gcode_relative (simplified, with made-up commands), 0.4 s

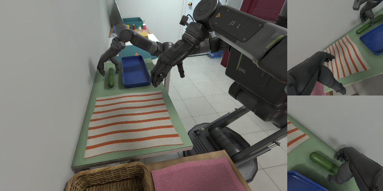R 713 -321 910, 0 0 -100, 100 -9 0, 61, tips 15 10 124, 21 86 126, 4 86 125, -12 86 122, -27 88 109. L 503 -21 1005, 0 0 -100, -100 0 0, 96, tips 15 12 123, 21 -106 124, 4 -106 125, -13 -107 122, -28 -104 102. Base. Camera 695 354 1264, -19 -75 -64, -96 28 -5

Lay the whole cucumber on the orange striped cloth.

T1 G91 G1 X-0.4 Y0.2 Z-16.9 A0.0 B0.0 C0.0 S61.8
